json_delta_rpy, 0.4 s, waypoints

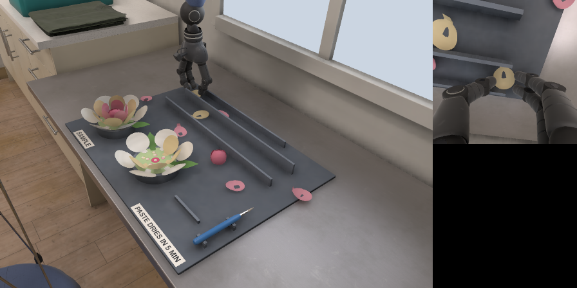R 806 -247 38, 4 -1 -100, 25 97 0, 34, tips 0 -29 177, 15 28 178, -15 28 178. Base. Camera -132 -900 634, 69 41 -60, 53 -85 3

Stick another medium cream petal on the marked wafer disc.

{"arm": {"position": {"x": -0.4, "y": 0.5, "z": -6.4}, "rotation": {"roll": 0.4, "pitch": 0.2, "yaw": 0.2}, "thumb": {"thumb_x": 0.0, "thumb_y": 0.5, "thumb_z": -0.3}, "index": {"index_x": 0.0, "index_y": 0.1, "index_z": 0.5}, "middle": {"middle_x": 0.0, "middle_y": -1.0, "middle_z": 0.1}}, "base": {"forward": -0.1, "left": 0.0, "turn_left": 0.0}}
